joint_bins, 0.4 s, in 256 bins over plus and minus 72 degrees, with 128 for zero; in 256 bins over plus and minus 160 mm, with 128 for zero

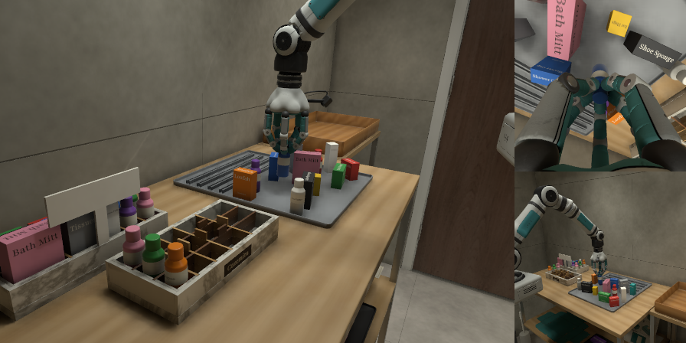R joints 15 37 96 0 47 -79, 607 -147 122, 0 0 -100, 43 90 0, 15, tips 0 -15 146, 15 -5 146, 9 12 147, -9 13 146, -15 -5 146. Torso joints 721. Base. Camera 377 707 354, 32 -89 -32, -94 -35 5

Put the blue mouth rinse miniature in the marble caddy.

117 125 131 129 128 134 1 128 128 128 128 128 128 128 128 128 128 128 128 128 128 128 128 128 128 128
